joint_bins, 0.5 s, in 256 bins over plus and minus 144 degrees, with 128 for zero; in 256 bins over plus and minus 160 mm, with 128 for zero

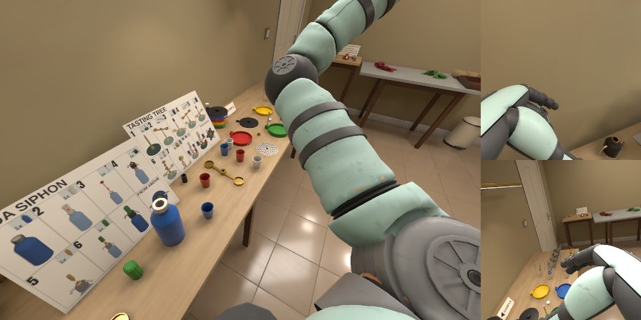R joints 104 30 69 83 -3 -115 54, 500 -577 618, 80 24 -56, 29 -96 1, 81, tips 13 -10 103, 18 89 104, 3 90 105. L joints 32 61 -8 90 90 -58 69, 596 355 301, 32 -72 -61, -91 -41 0, 61, tips 13 10 103, 13 -89 104, 5 -37 62. Torso joints 308. Base. Head -32 39. Camera 99 -45 645, 62 -41 -66, -52 -85 3

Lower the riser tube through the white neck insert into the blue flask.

128 128 128 128 128 128 128 255 128 128 128 128 128 128 128 128 128 124 128 131 126 125 132 128 110 128 116 129 128 145 129 128 128 128 128 128 128 128 128 128
